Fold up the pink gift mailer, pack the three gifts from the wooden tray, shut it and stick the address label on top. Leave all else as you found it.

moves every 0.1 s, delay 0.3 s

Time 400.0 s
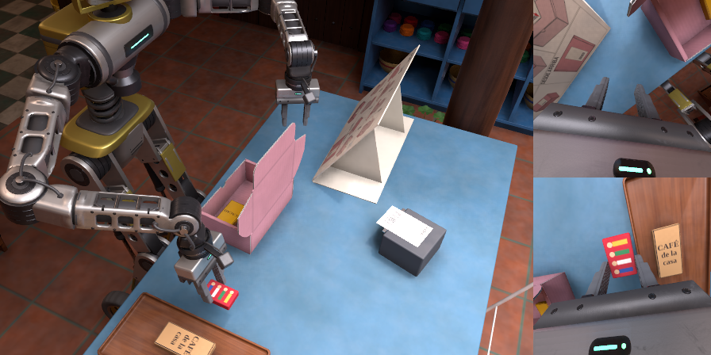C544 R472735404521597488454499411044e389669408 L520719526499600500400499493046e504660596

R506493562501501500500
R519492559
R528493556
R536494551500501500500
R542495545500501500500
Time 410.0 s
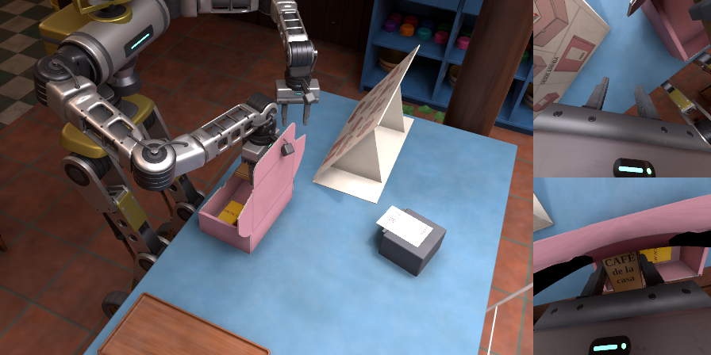C544 R497731485500600499451499413056e443676437 L520719526499600500400499493046e504660596

R500525500e499508503
R500533500e499511504
R500536500
R500533500
R500527500
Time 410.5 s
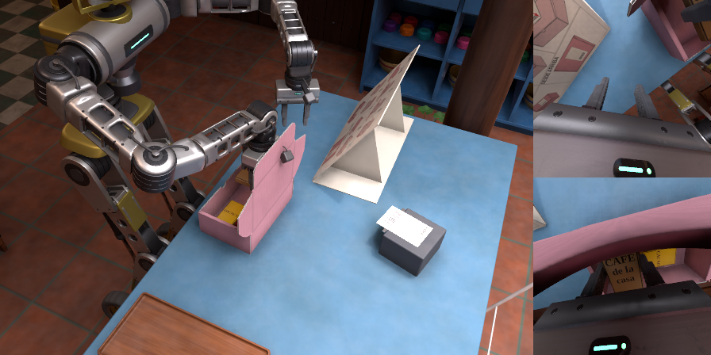C544 R497738485500600499451499413056e443678438 L520719526499600500400499493046e504660596

R500521500
R500517500500500500510
R500510500500500500509
hold
hold
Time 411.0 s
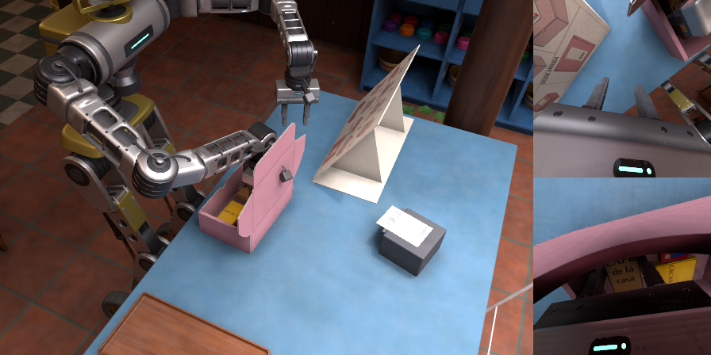C544 R497753485500600499451499413056e442686441 L520719526499600500400499493046e504660596

hold
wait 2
R500485500
R500468500
R500455500e504478492
R498452500500499500480e503476491
